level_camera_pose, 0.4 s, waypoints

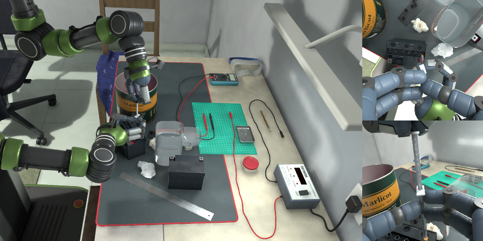R -86 694 751, 61 14 78, 79 0 -61, 0, tips 0 -9 128, 12 8 130, -12 8 130. L -84 619 751, 0 100 -1, 53 -1 -85, 0, tips 0 6 129, 12 -5 130, -12 -6 131. Base. Camera 862, 5 67 74, 100 -7 0
R479673438561514578579500439000t500500500i500500500m500500500 L479655438500600499553499415000t500500500i500500500m500500500 B500500500

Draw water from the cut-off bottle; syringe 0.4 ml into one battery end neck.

R479674438t500510494i500490493m500491494 L479658438t500498499i500501500m500502499
